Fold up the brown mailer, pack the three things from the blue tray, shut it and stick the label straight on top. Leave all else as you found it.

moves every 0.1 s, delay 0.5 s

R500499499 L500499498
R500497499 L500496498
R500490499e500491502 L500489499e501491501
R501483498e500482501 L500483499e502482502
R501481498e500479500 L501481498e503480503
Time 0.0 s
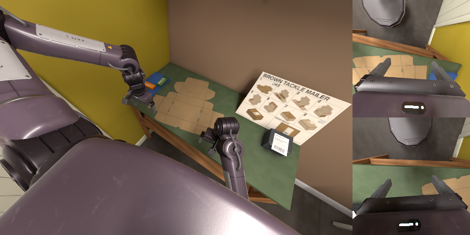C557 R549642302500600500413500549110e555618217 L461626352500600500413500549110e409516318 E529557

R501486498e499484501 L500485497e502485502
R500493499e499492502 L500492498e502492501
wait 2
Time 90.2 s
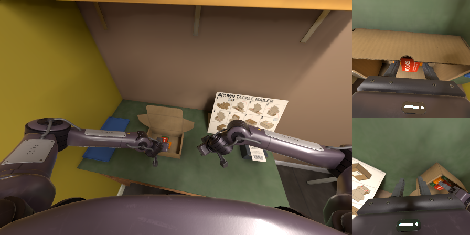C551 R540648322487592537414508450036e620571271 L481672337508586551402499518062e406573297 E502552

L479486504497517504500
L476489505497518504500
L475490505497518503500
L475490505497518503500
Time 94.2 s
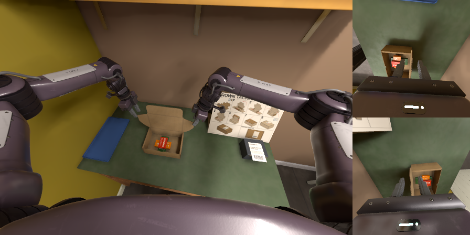C551 R528631352479598503483500401036e598550299 L448631366520598494518502598035e406540303 E502552

R499499492501516499500 L500499491501484500500
R498499491501519499500 L500499490501481500500
R498499491501519500500 L500499490501481500500
R497499492502519500500 L501499490501481500500
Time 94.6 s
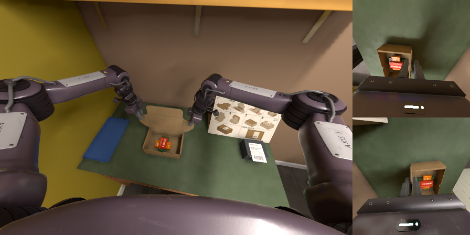C552 R525639352478598502483498402003e593553301 L451639365520598494517503598007e409544304 E502552

R497500493502519499500 L502499490501481500500
R495500496501519500500 L501500491501481499500
R494499499501519500500e491501505 L501499491500481499500e494501493
R492500500501519500500 L501499491500481500500
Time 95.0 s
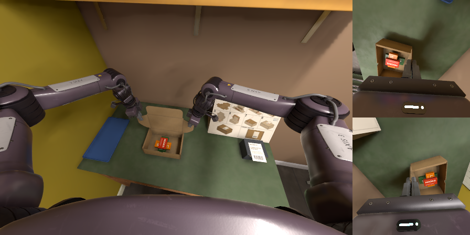C552 R524639350480598507464499407002e595554300 L451639363520598499498501600002e403546300 E502552

R492500501502520500500 L502499491501481500500
R491500502502519500500 L502500491501481499500
R490500502502519500500 L503500492500481499500
R490500502502519500500 L504499492500481499500
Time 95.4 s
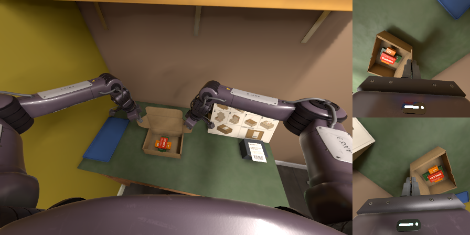C551 R522639348483597515438502421002e596557299 L451639359520598507469499595002e397548295 E502552

R490500502502518501500 L505499492500482499500
R490501501504517501500 L505499493500482499500
R490502499507517501500 L506499493501482499500
R490504497510516502500 L506500493500482499500
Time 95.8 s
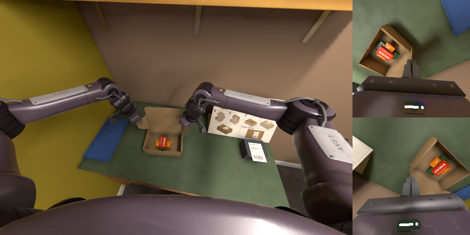C551 R518639349489597522416503446002e592558301 L451639356516597515439498579002e393549292 E502552

R491505497512514503500 L506500493499482499500e505500506
R492508497513512503500 L507499493500482499500
R493510497514509504500e497508498 L507500492501482498500
R495514498516502503500 L507501492503483497500
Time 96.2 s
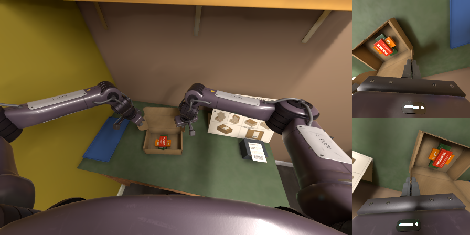C551 R514639350495596527404503473002e586560303 L452639353512597522418497558002e391551289 E502552

R497517499517495502500 L507501492504483497500
R499520496518494502500 L509502492505483497500
R502521493516496502500 L510502492505484496500
R503518494509498501500 L510502492506486495500
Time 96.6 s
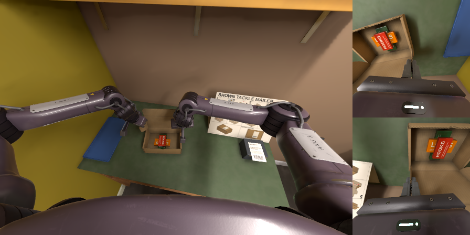C551 R511640349499590543400501495003e583564304 L453640351506596529405496532003e391552290 E502552

L507503491508487495500
L504507490511489497500
L503509489515493500500e498509496
R501505500 L504509488518496501500e497507494
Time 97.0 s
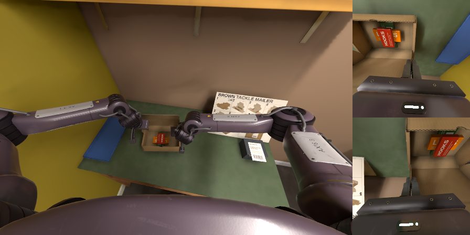C551 R509644349494574567400498493002e588566302 L455642348498592540400496504003e392555290 E502552

L504509488519498502500e497502496
Re498500501 L503506490514499503500
L501502495
hold
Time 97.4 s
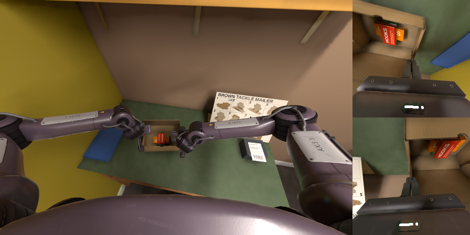C551 R510647348492569572400498492003e590565301 L457644344493585552401501484003e392559290 E502552

hold
hold
hold
R501500500
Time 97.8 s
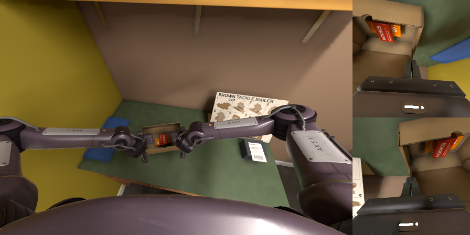C551 R510648347492570571400498491003e589564301 L458647340490573567402503481003e391560288 E502552

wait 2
R501500499498500499524
hold
R502500499498499499500
R502500499498498498500
R502500499499498498500
